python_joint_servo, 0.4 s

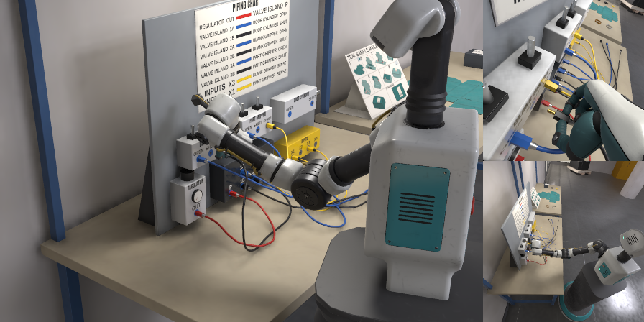R joints 41 23 72 -19 -102 96, 536 -520 214, 30 -5 -95, -33 -94 -5, 3, tips 19 34 106, 18 58 107, 7 46 62, -10 43 56, -22 42 50. Torso joints 415. Base. Camera -35 1102 963, 28 -87 -40, -95 -30 -1
arm.servo_j([0.714, 0.395, 1.250, -0.336, -1.776, 1.681])
arm.gripper.move(0.003)
arm.move_thumb(0.019, 0.034, 0.106)
arm.move_index(0.018, 0.058, 0.107)
arm.move_middle(0.007, 0.046, 0.062)
arm.move_ring(-0.010, 0.043, 0.056)
arm.move_little(-0.022, 0.042, 0.050)
torso.move(0.415)
base.move(0.000, 0.000, 0.000)

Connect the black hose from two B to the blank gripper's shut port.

arm.servo_j([0.754, 0.381, 1.150, -0.353, -1.711, 1.695])
arm.gripper.move(0.000)
arm.move_thumb(0.020, 0.048, 0.098)
arm.move_index(0.021, 0.046, 0.101)
arm.move_ring(-0.010, 0.044, 0.055)
arm.move_little(-0.021, 0.041, 0.050)
